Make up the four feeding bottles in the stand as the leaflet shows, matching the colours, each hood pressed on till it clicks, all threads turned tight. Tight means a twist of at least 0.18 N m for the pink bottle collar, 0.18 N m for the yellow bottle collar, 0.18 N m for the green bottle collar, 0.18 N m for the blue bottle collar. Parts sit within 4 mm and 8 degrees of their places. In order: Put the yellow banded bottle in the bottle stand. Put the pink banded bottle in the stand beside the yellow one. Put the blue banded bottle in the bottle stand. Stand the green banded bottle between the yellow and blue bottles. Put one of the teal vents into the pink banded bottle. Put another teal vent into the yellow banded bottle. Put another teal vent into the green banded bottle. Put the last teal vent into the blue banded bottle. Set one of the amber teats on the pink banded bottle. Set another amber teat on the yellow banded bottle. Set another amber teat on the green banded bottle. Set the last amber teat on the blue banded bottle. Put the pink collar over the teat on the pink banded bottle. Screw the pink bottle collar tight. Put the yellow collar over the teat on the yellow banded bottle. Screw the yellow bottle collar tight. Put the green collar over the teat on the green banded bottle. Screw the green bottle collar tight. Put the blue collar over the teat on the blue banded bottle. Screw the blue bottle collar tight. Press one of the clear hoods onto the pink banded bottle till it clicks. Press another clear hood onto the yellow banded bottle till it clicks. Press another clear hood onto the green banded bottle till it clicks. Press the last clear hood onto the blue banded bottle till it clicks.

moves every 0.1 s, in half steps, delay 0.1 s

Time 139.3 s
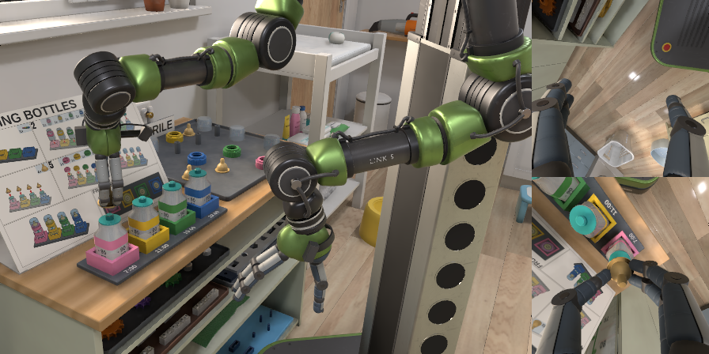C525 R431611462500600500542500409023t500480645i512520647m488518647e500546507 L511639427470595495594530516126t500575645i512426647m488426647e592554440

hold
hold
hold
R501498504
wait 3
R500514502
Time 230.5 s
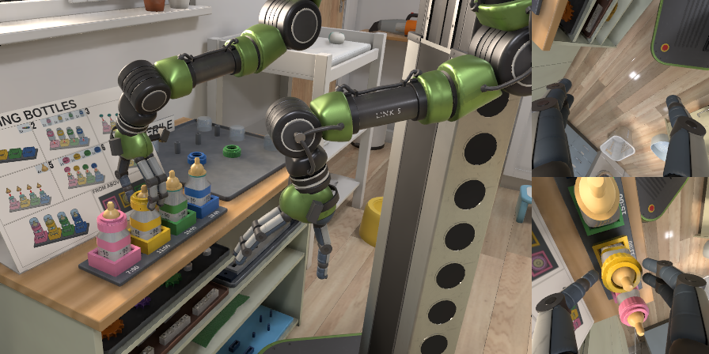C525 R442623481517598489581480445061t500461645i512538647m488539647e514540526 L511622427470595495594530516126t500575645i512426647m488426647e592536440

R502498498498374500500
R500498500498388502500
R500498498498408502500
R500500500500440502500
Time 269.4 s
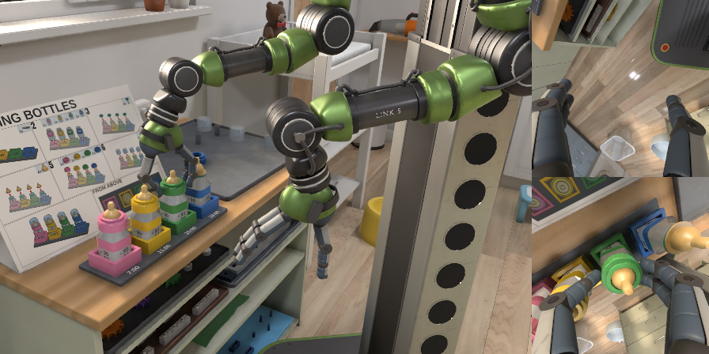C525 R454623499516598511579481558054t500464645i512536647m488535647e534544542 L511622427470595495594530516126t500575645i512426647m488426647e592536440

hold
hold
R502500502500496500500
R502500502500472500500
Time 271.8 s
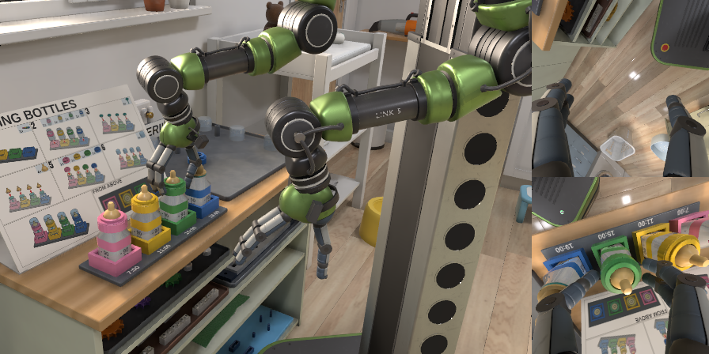C525 R455623500491598482453480414060t500461645i512538647m488538647e524543536 L511622427470595495594530516126t500575645i512426647m488426647e592536440

R498500500500370500500
R498500500500370502500
R498498500500370502500
R500498500500370502500
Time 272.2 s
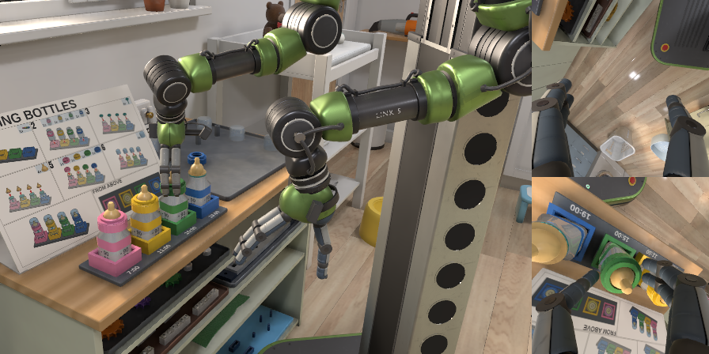C525 R454623500506598481528480406060t500461645i512538647m488538647e527543537 L511622427470595495594530516126t500575645i512426647m488426647e592536440

R498498498500372502500
R500498498500372502500
R500500498500372502500
R500498498500370502500
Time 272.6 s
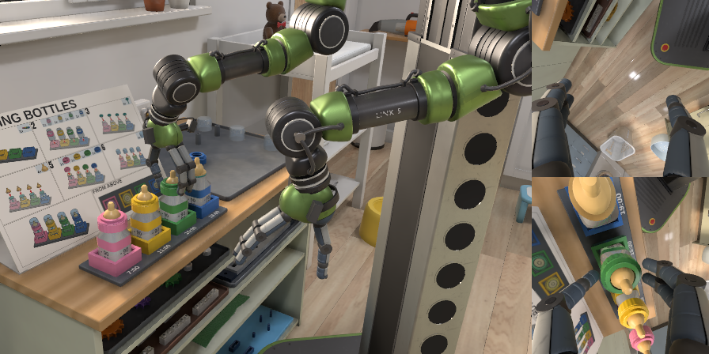C525 R454623500518598491586480453060t500461645i512538647m488538647e531544540 L511622427470595495594530516126t500575645i512426647m488426647e592536440

R500500498498372502500
R500500498498386502500
R500498498498408502500
R500498500500442502500
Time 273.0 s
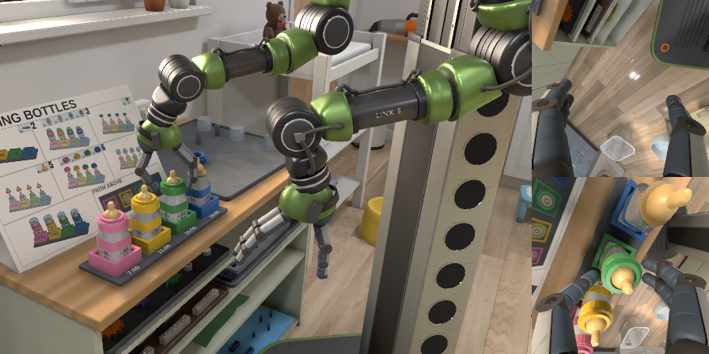C525 R454623500519598504596480519060t500461645i512538647m488538647e533544541 L511622427470595495594530516126t500575645i512426647m488426647e592536440

hold
hold
R502500502498498500500t500504501i500496500m500496500
Rt500505501i500495500m500495500
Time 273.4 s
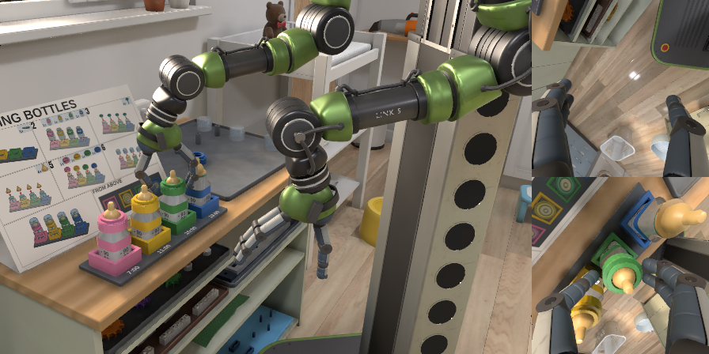C525 R454623500518598506593481531059t500462645i512538647m488538647e534544541 L511622427470595495594530516126t500575645i512426647m488426647e592536440

Ri500495500m500495500
Rt500505500i500495500m500495500
Rt500506500i500495500m500495500
Rt500502500i500495500m500499500
Rt500504499i500498499m500497499
Rt500509497i500494498m500493498
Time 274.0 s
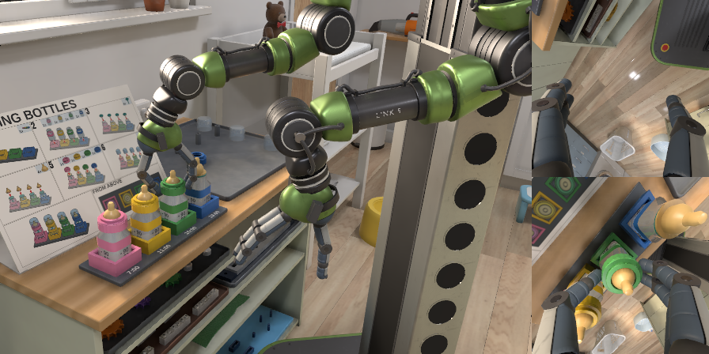C525 R454623500518598506593481531048t500467646i512532647m488533647e534544542 L511622427470595495594530516126t500575645i512426647m488426647e592536440

Rt500514496i500490498m500489498
Rm500489498
Rt500513497i500489498m500488498
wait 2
R502498502500528500500
R502498502502560500500
R503500504502594498500
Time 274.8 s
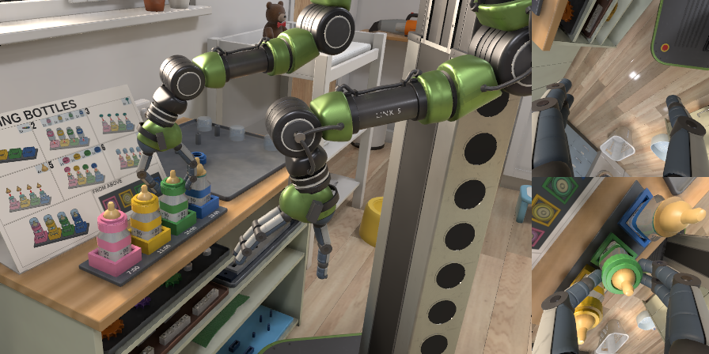C525 R454623500519598503597481518047t500468645i512532646m488532647e534544541 L511622427470595495594530516126t500575645i512426647m488426647e592536440

R503500504500614500500
R503500506500626500500
R503500506502630500500
R503500504502632500500
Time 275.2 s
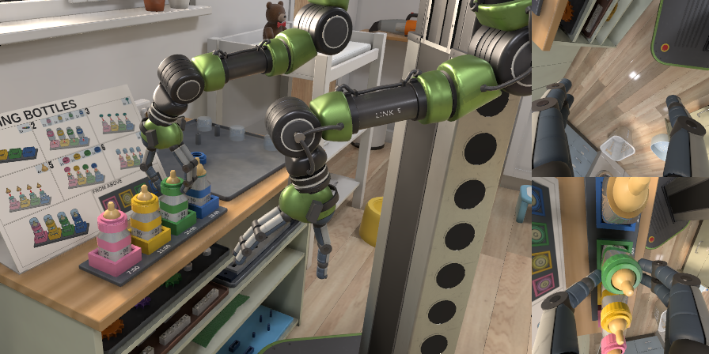C525 R454624500517598490585480450047t500468645i512531646m488532647e532544540 L511622427470595495594530516126t500575645i512426647m488426647e592536440

R505500503502632500500
R506498501502632500500
R506498501500630500500
R506500501500630498500
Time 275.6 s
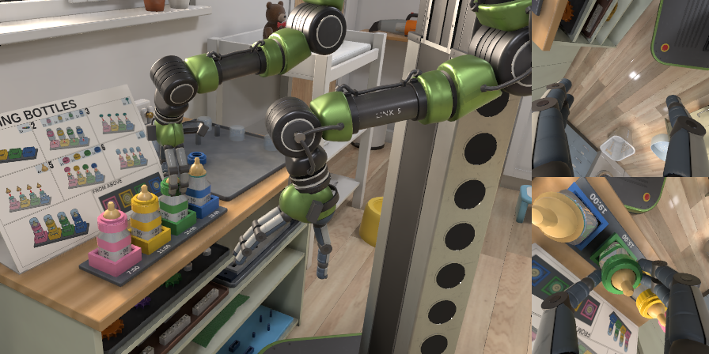C525 R455624500504598481524481405047t500468645i512531646m488532647e528543538 L511622427470595495594530516126t500575645i512426647m488426647e592536440

R504500499500630498500
R504498499500632498500
R506498497500632498500
R504498497500632498500
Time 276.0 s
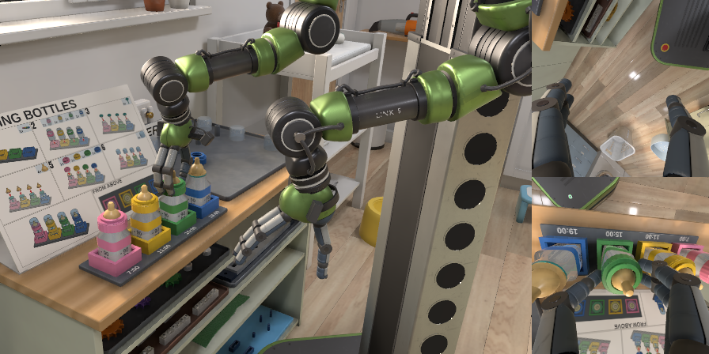C525 R455624500492598482458481411047t500468645i512531646m488532647e525543536 L511622427470595495594530516126t500575645i512426647m488426647e592536440

R504498497500630498500
R504500497500630500500
R504500497500630500500
R501500496500632500500
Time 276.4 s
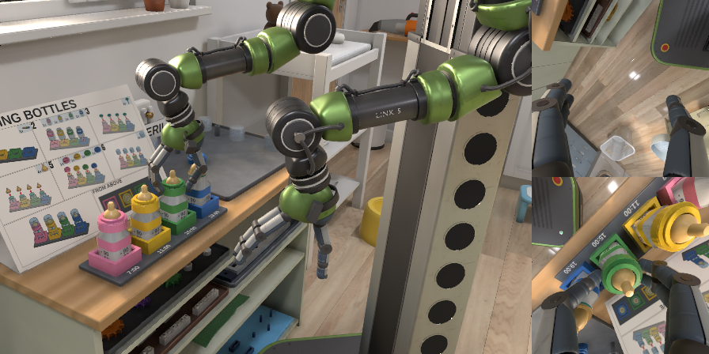C525 R455624500481598496405481476047t500468645i512531646m488532647e523543536 L511622427470595495594530516126t500575645i512426647m488426647e592536440

R501498496500632500500
R500498498500632500500
R500498498500630500500
R500500498498630500500
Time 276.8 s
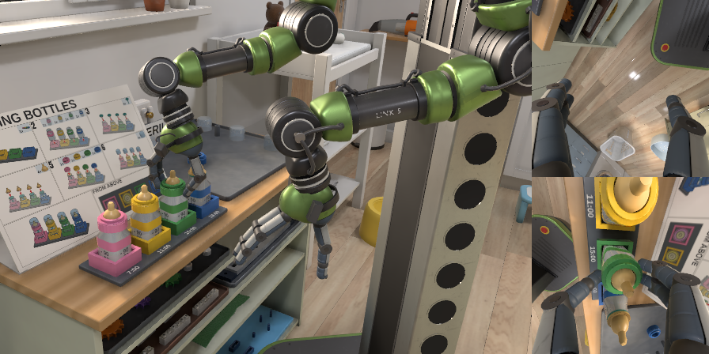C525 R455624499484598511416481551047t500468645i512531646m488532647e525543537 L511622427470595495594530516126t500575645i512426647m488426647e592536440

R498500498498630500500
R498500498498632500500
R498500500500630500500
R498498500500622502500
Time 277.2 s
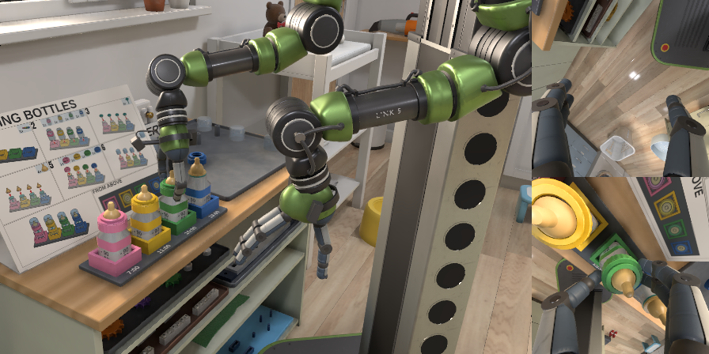C525 R454624499497598519477481595047t500468645i512531646m488532647e529544539 L511622427470595495594530516126t500575645i512426647m488426647e592536440

R498498500500612502500
R500498500500598502500
R500498500500584502500
R502500500500568500500
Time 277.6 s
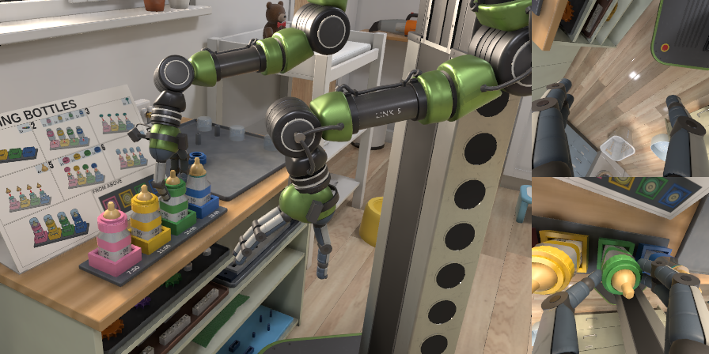C525 R454624499508598518536481591046t500469645i512530646m488533647e532544541 L511622427470595495594530516126t500575645i512426647m488426647e592536440

R502500500500552500500
R504500499500532500500
hold
Ri500493499m500485497
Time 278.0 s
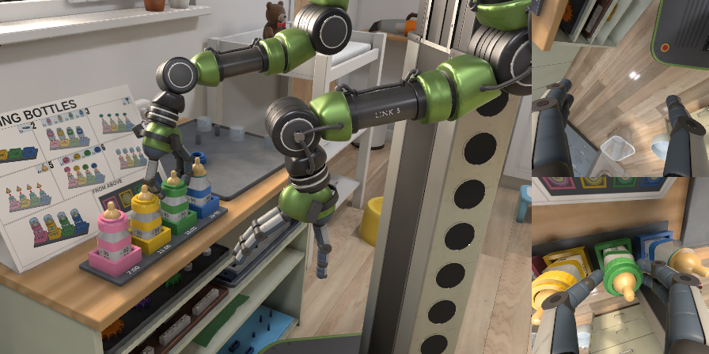C525 R453624500511598515555481581046t500469645i512530646m488534647e533544541 L511622427470595495594530516126t500575645i512426647m488426647e592536440

hold
R506500499502502500500
hold
hold
R508500497500480500500
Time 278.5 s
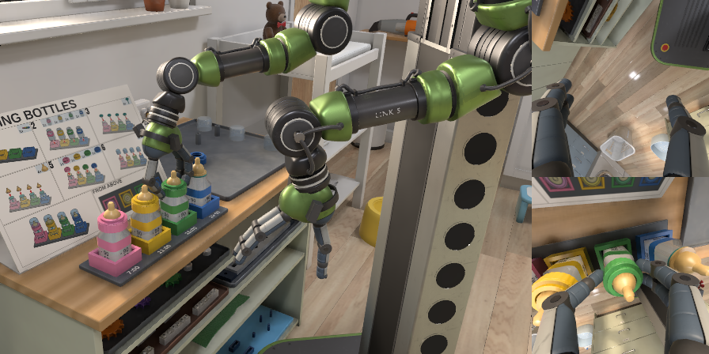C525 R453624500511598515557481580045t500470645i512529646m488534647e533544541 L511622427470595495594530516126t500575645i512426647m488426647e592536440

R510500497500462500500t500508499i500495499m500489498
R508500497500462500500t500503500i500498500m500496500
Rt500499500i500501500m500501500
Rt500498500i500502500m500502500
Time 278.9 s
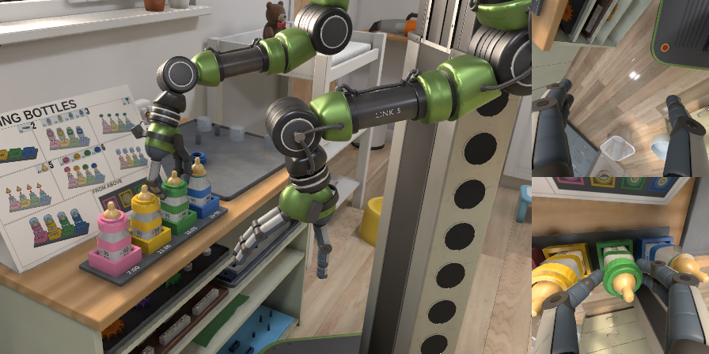C525 R454624499508598517543482589046t500469645i512529646m488534647e533544541 L511622427470595495594530516126t500575645i512426647m488426647e592536440

Rt500497500i500504500m500503500
hold
Rm500502500
R502498502m500499500
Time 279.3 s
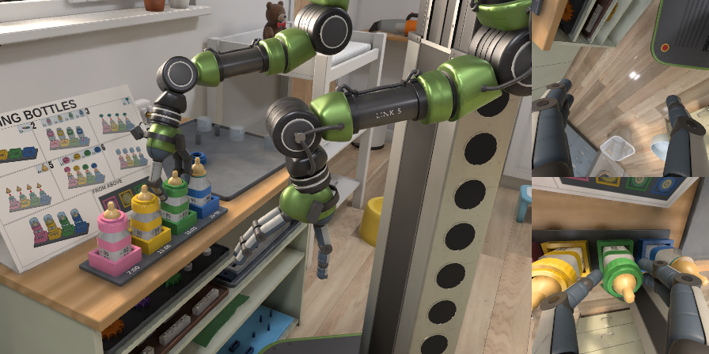C525 R454624499508598517541481589052t500466645i512533646m488537647e532544541 L511622427470595495594530516126t500575645i512426647m488426647e592536440

R502494502t500498500i500501500m500500499
R502476502i500501500m500500499
R502454502m500501500
R502432502i500502500
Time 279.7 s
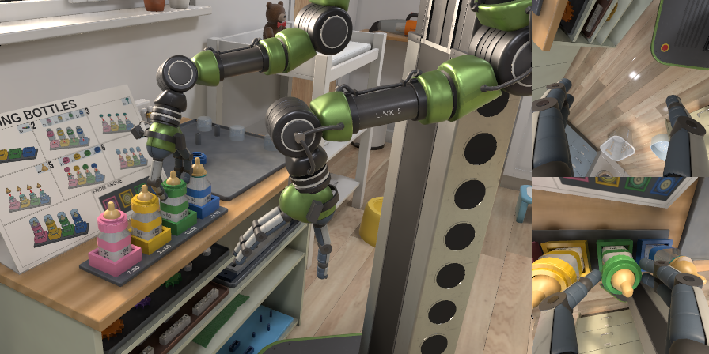C525 R454622499508598517541481589054t500464645i512534646m488537647e533544541 L511622427470595495594530516126t500575645i512426647m488426647e592536440

R501424506t500496500i500505500m500503500
R491438536500502500500t500495500i500506500m500503500
R482462571498504500500t500495500
R472492605496506501500
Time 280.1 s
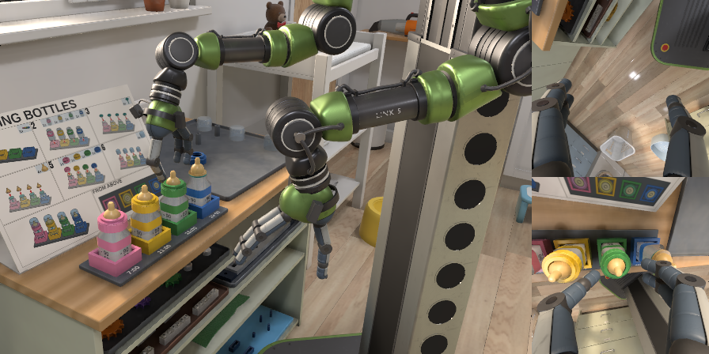C525 R453610502507598516541482589061t500461645i512538646m488540647e536544543 L511622427470595495594530516126t500575645i512426647m488426647e592536440

R470510621494508503500
R474522631494508503500
R484526633494508503500
R494528634495506505500
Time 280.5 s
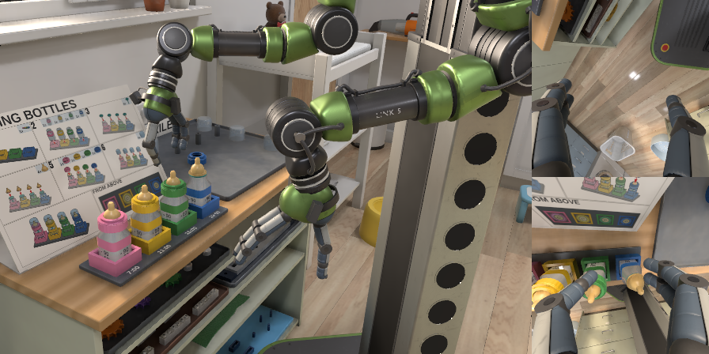C525 R448612523507599512545486588064t500459645i512540646m488540647e537544543 L511622427470595495594530516126t500575645i512426647m488426647e592536440

R502528635495506505500
R510528634495506505500
R513528636497508505500
R517528635497508505500
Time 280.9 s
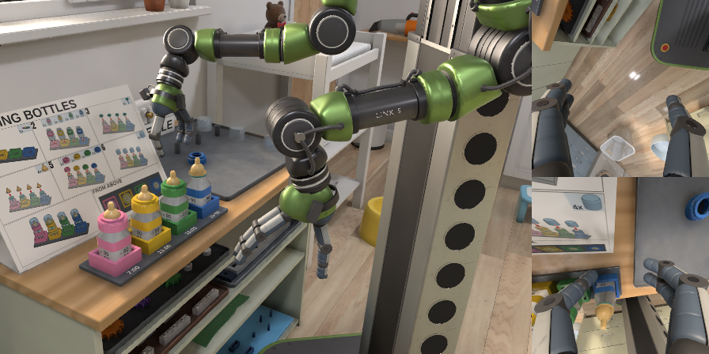C525 R448617546505600507549491587064t500459645i512540646m488540647e538544543 L511622427470595495594530516126t500575645i512426647m488426647e592536440

R519526635497508505500
R522526634494508503500
R522528632494508503500
R522530632496506503500
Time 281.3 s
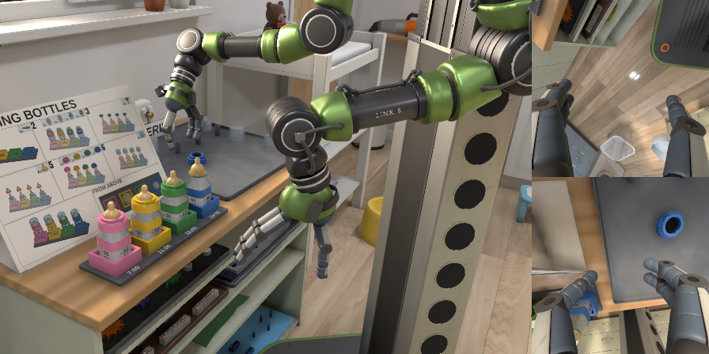C525 R452622570503600503554496584064t500459645i512540646m488540647e533544545 L511622427470595495594530516126t500575645i512426647m488426647e592536440

R522530628496506503500
R519532612496506503500
R516536589498506502500
R511536553
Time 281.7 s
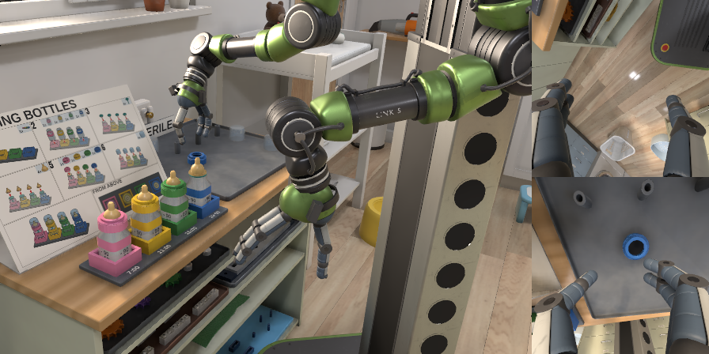C525 R455628591501600500557500582064t500459645i512540646m488540647e525543553 L511622427470595495594530516126t500575645i512426647m488426647e592536440

R507534523
R503524504
R502516498
hold
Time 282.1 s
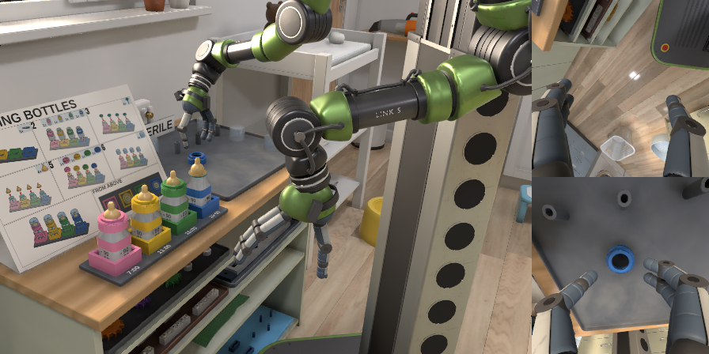C525 R456633596501600500558500582064t500459645i512540646m488540647e523542556 L511622427470595495594530516126t500575645i512426647m488426647e592536440

hold
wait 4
R500498498
hold
hold
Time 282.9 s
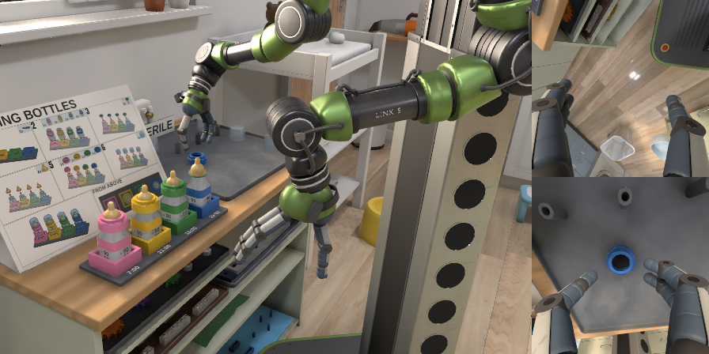C525 R456634595501600500558499582064t500459645i512540646m488540647e523542556 L511622427470595495594530516126t500575645i512426647m488426647e592536440

hold
R500520500498500502500
R500540500
R500554500
R500554500t500504501i500496501m500496500
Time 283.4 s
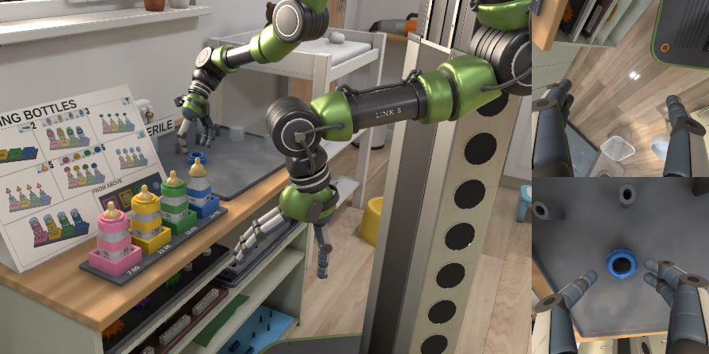C525 R455640595500600499558501582064t500459645i512540646m488540647e520541559 L511622427470595495594530516126t500575645i512426647m488426647e592536440

R502542500t500505501i500495501m500495500
R502528500t500505500i500495500
R502512500t500505500i500495500m500495500
Rt500505500i500495500m500495500
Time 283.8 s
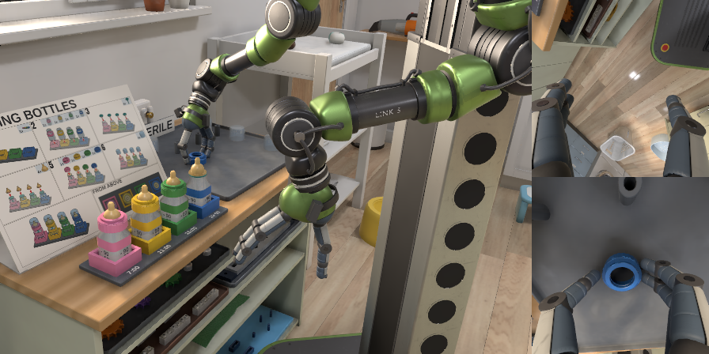C525 R455646596500600499558501582055t500464646i512535647m488536647e517540562 L511622427470595495594530516126t500575645i512426647m488426647e592536440

Rt500505500i500495500m500495500
Rt500505500i500495500m500494500
Rt500501500i500499500m500499500
Rt500505499i500496499m500496499
Rt500511497i500493498m500493498
R502496498t500515496i500490498m500489498
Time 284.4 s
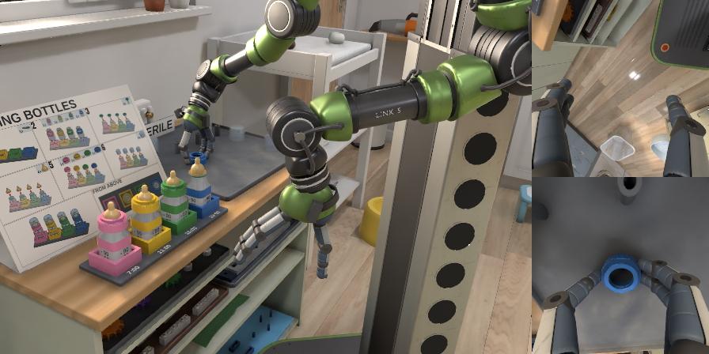C525 R455646596500600499558501582047t500468646i512531647m488532647e517540562 L511622427470595495594530516126t500575645i512426647m488426647e592536440

R503482494500494500500i500490498
R504464483500488500500i500489498m500489498
R506448459502476502500m500488498
R509440434500466502500
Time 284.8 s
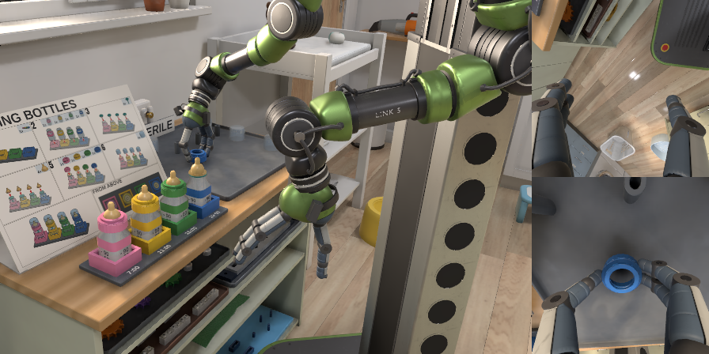C525 R456641593500600500552501585046t500469645i512531646m488532647e520541558 L511622427470595495594530516126t500575645i512426647m488426647e592536440

R515442415500458500500
R513444407500454500500
R515448403500454500500
R515448403500454500500
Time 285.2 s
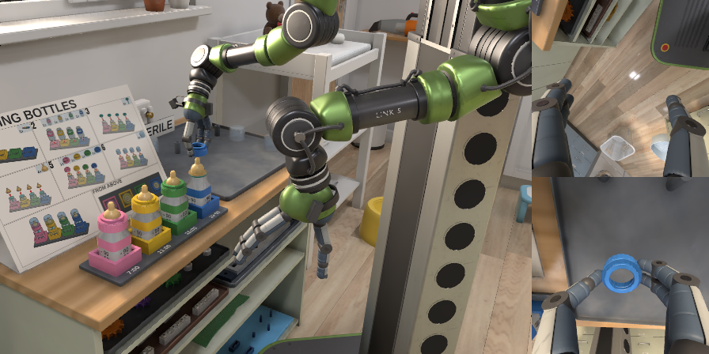C525 R458631578499600500529500596046t500469645i512531646m488532647e529544548 L511622427470595495594530516126t500575645i512426647m488426647e592536440

R515450403500454500500
R515450405498454498500
R515450405498454498500
R515450403498454500500
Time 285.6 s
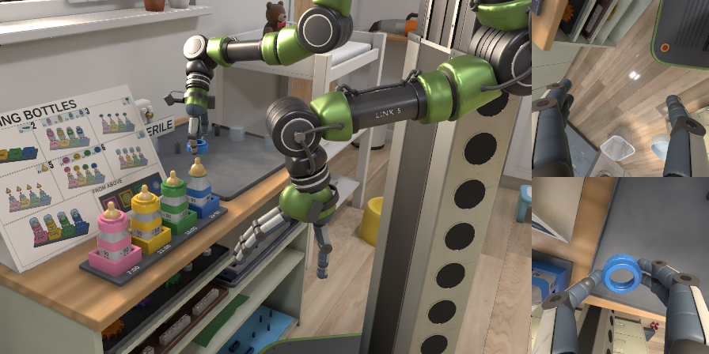C525 R460622561500600500501500600046t500469645i512531646m488532647e536544543 L511622427470595495594530516126t500575645i512426647m488426647e592536440

R513452403498454500500
R513452403498454500500
R513450405498454500500
R515450405498454500500
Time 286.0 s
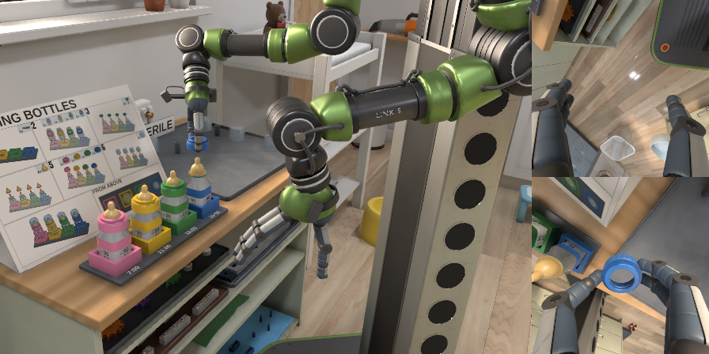C525 R462615546499600500477499597046t500469645i512531646m488532647e540544542 L511622427470595495594530516126t500575645i512426647m488426647e592536440

R515452403500454500500
R515458403500456498500
R515474403498456498500
R514496409498458498500
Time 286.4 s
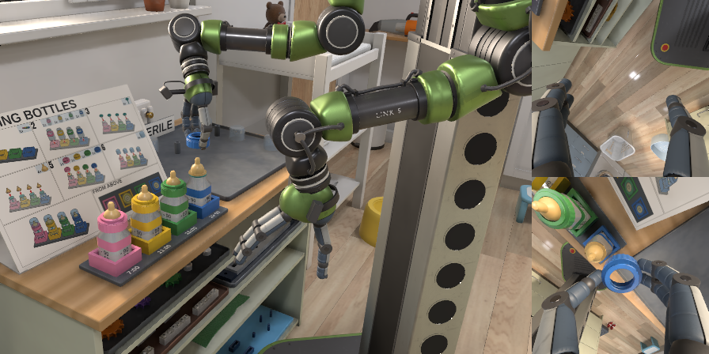C525 R465607527500600501448499586046t500469645i512531646m488532647e542544543 L511622427470595495594530516126t500575645i512426647m488426647e592536440

R509528436498468500500
R504554467498480500500
R501558490
R500546500
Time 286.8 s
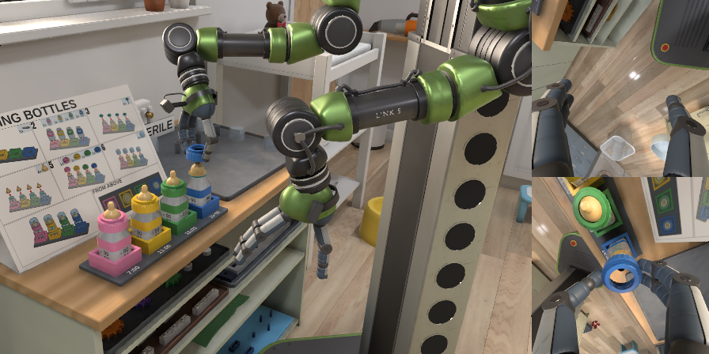C525 R466614519500600500436500577046t500469645i512531646m488532647e539544543 L511622427470595495594530516126t500575645i512426647m488426647e592536440

R502528500
R502516500
hold
hold
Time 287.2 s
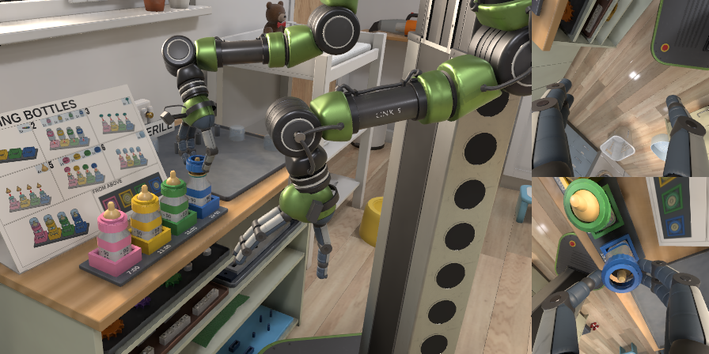C525 R466617519500600500436500577046t500469645i512531646m488532647e539544543 L511622427470595495594530516126t500575645i512426647m488426647e592536440

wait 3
R502500502
hold
hold
R500500502
hold
hold
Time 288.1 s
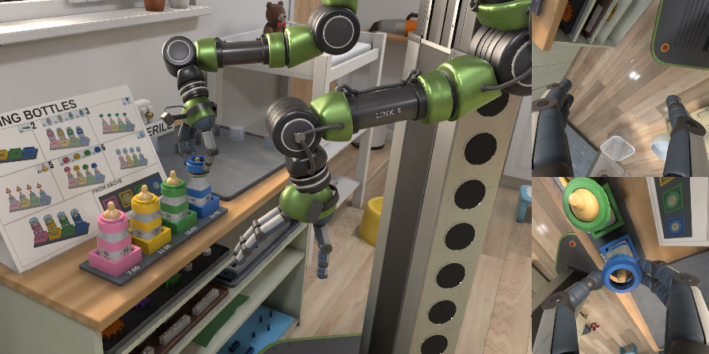C525 R466618519500600500436500577046t500469645i512531646m488532647e539544543 L511622427470595495594530516126t500575645i512426647m488426647e592536440

hold
R502504500
R500508498502502500500
R500512498502510498500
R500512498500520500500
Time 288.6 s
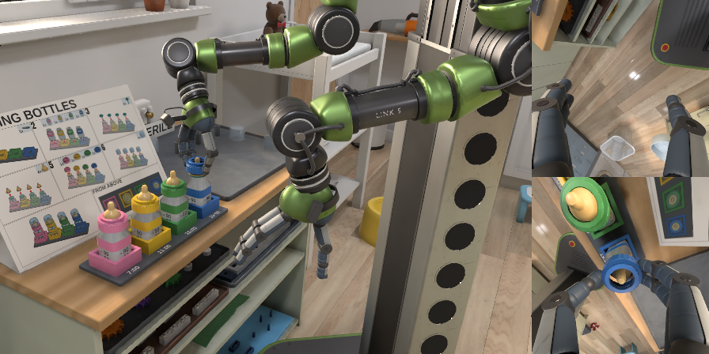C525 R466619519500600500437500578046t500469645i512531646m488532647e538544543 L511622427470595495594530516126t500575645i512426647m488426647e592536440

R500512498500530500500
R502512500500536500500
R502510500500540500500
R502508500500546500500
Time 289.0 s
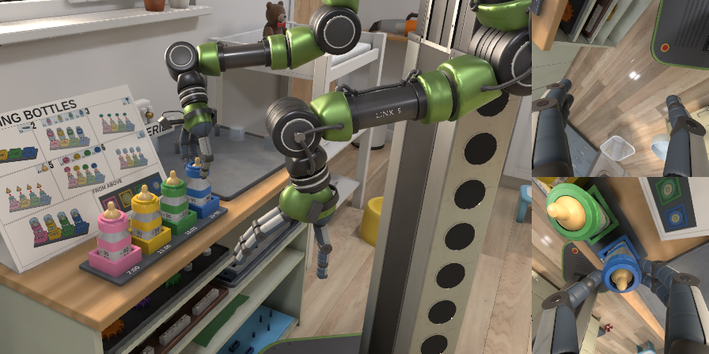C525 R466621519501600500454500589046t500469645i512531646m488532647e540544543 L511622427470595495594530516126t500575645i512426647m488426647e592536440

R500504500500558502500
R500502500500572502500
R502502502500586502500
R500502502500598502500
